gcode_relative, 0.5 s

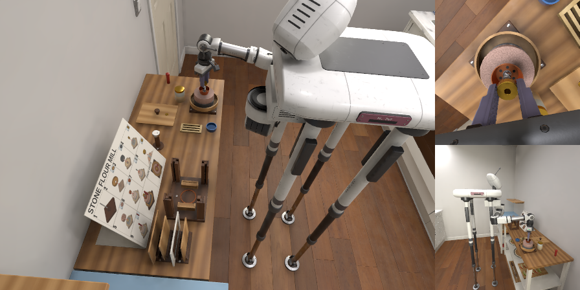R 496 -420 158, -1 0 -100, 48 87 0, 28. Base. Camera 387 745 1073, 1 -63 -77, -100 -8 5

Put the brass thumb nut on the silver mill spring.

G91 G1 X-0.1 Y-0.3 Z-7.2 A0.0 B0.0 C0.0 S0.0
